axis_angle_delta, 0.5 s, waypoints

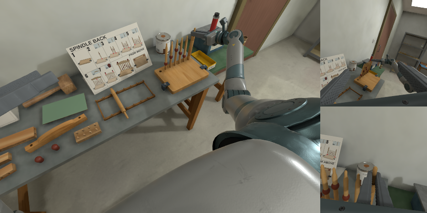R 739 -668 226, 95 16 -27, 17 -99 1, 9. L 474 69 458, 38 -92 -7, -82 -37 44, 128. Base. Camera 108 -33 708, 48 -30 -82, -53 -85 0

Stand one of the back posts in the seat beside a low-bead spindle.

right position: 0.6 0.1 -0.6; rotation: 0.01 0.98 0.18 3.5; gripper: 0.0
left position: 0.4 -0.5 -0.2; rotation: 0.81 0.58 0.00 0.2
base: 0.1 0.0 0.0
